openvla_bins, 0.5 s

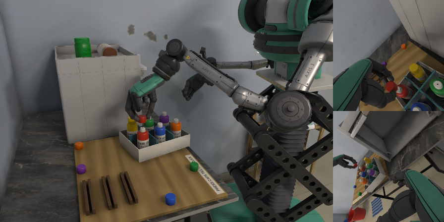R 138 -95 1096, 12 54 -83, -93 35 9, 96, tips 15 -12 123, 21 106 124, 4 106 125, -13 107 122, -28 104 102. L -75 14 780, -1 93 36, 97 -8 23, 19, tips 15 -29 124, 24 -63 125, 6 -64 126, -10 -43 56, -22 -42 51. Base. Camera 1146, 1 -93 -37

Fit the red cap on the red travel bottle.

128 128 128 128 128 128 255 128 128 128 128 128 128 128 128 128 128 128 128 128 128 128 129 145 134 128 128 128 11 128 128 128 128 128 128 128 128 128 128 128 128 128 128 128 128 128 128
